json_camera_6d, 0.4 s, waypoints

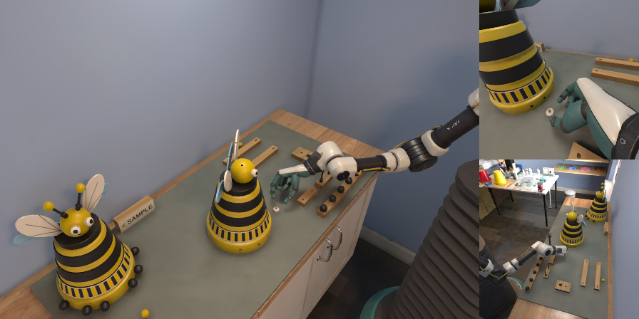R 139 131 1217, -34 94 3, -86 -32 40, 18, tips 15 24 124, 15 70 125, 6 44 74, -10 40 66, -21 39 59. Base. Camera 928, -1 -77 -63
{"arm": {"position": [0.139, 0.131, 1.217], "rotation": [-0.386, -0.111, -0.916, -0.857, -0.324, 0.401], "gripper": 0.018, "thumb": [0.015, 0.024, 0.124], "index": [0.015, 0.070, 0.125], "middle": [0.006, 0.044, 0.074], "ring": [-0.010, 0.040, 0.066], "little": [-0.021, 0.039, 0.059]}, "base": [0.000, 0.000, 0.000]}

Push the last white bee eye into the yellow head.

{"arm": {"position": [0.128, 0.162, 1.223], "rotation": [-0.382, -0.110, -0.918, -0.861, -0.317, 0.397], "gripper": 0.019, "thumb": [0.015, 0.023, 0.124], "index": [0.015, 0.070, 0.125], "middle": [0.006, 0.044, 0.075], "ring": [-0.010, 0.040, 0.066], "little": [-0.021, 0.039, 0.060]}, "base": [0.000, 0.000, 0.000]}
